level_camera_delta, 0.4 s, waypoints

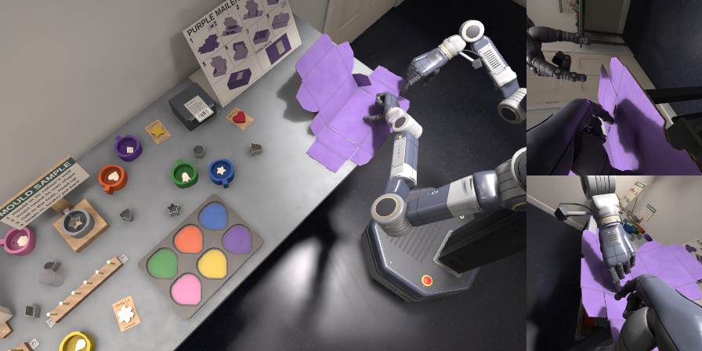R 545 1126 839, -16 98 -10, -89 -18 -41, 51, tips 15 2 124, 15 92 126, 6 44 74, -10 40 66, -22 39 60. L 397 1167 769, -57 71 41, -58 1 -81, 50, tips 16 -3 124, 15 -92 125, 6 -43 75, -10 -41 66, -21 -39 60. Base. Camera 1183, 0 92 40, 100 -1 0

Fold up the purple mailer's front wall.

R502505483521483516499t500501500i500500500m500500500r500500500l500500500 L494494503493502486501t502501500i500500500m500500500r500500500l500500500
